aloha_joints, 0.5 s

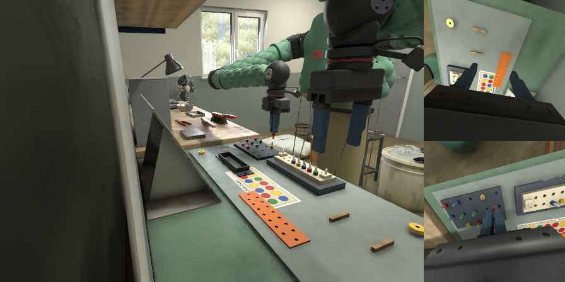R joints 71 16 -84 103 -108 95 -83, 659 137 976, -1 -1 -100, 20 98 -1, 5. L joints 89 53 -94 73 -89 86 99, 922 514 1071, 0 0 -100, 98 -20 0, 72. Torso joints 782. Base. Camera 1299 707 1193, -50 -81 -30, -84 54 -3
[1.559, 0.917, -1.633, 1.273, -1.560, 1.493, 1.724, 0.65, 1.243, 0.287, -1.470, 1.805, -1.881, 1.650, -1.453, 0.04, 0.782, 0.000, 0.000, 0.000]

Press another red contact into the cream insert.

[1.561, 0.918, -1.633, 1.278, -1.561, 1.494, 1.729, 0.65, 1.278, 0.092, -1.475, 1.542, -1.876, 1.624, -1.516, 0.00, 0.782, 0.000, 0.000, 0.000]
